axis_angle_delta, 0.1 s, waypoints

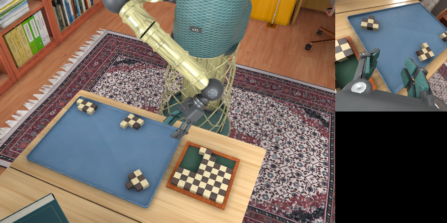R 712 86 109, 44 -49 -75, -74 -68 1, 67. Camera 1443 337 1057, -63 -24 -74, -37 93 2

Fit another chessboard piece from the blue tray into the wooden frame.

position: -0.3 -2.0 -0.1; rotation: -0.02 0.01 -1.00 5.5
